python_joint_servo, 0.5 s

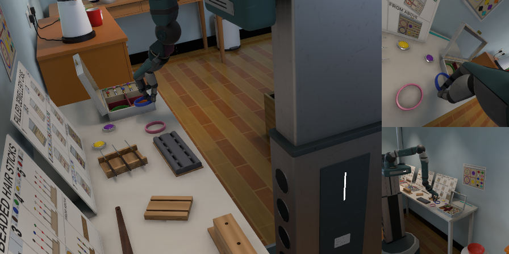R joints -44 69 111 -33 0, 385 332 81, -6 -5 -100, 72 69 -8, 0, tips 15 39 124, 16 54 125, 7 45 63. Torso joints 881. Base. Camera -838 514 615, 86 -21 -47, -30 -94 -14
arm.servo_j([-0.763, 1.201, 1.941, -0.568, 0.003])
arm.gripper.move(0.000)
arm.move_thumb(0.015, 0.039, 0.124)
arm.move_index(0.016, 0.054, 0.125)
arm.move_middle(0.007, 0.045, 0.063)
torso.move(0.881)
base.move(0.000, 0.000, 0.000)

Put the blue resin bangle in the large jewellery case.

arm.servo_j([-0.765, 1.199, 1.946, -0.573, 0.004])
arm.move_thumb(0.016, 0.047, 0.122)
arm.move_index(0.017, 0.046, 0.123)
base.move(0.070, 0.000, 0.000)
